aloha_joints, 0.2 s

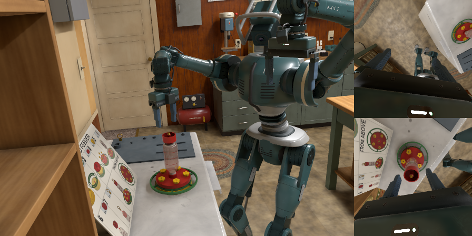R joints 114 23 -106 75 -67 90 -42, 532 -118 264, 1 0 -100, -100 -2 -1, 66. L joints -22 142 39 78 135 -103 22, 435 319 443, 0 0 -100, 0 -100 0, 110. Torso joints 421. Base. Camera 1187 716 653, -61 -72 -34, -74 67 -8
[-0.391, 2.472, 0.688, 1.363, 2.362, -1.790, 0.377, 1.00, 1.994, 0.401, -1.845, 1.307, -1.176, 1.576, -0.737, 0.60, 0.421, 0.000, 0.000, 0.000]

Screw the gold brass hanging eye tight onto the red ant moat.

[-0.392, 2.472, 0.688, 1.363, 2.362, -1.790, 0.377, 1.00, 1.997, 0.528, -1.848, 1.391, -1.207, 1.584, -0.837, 0.60, 0.421, 0.000, 0.000, 0.000]
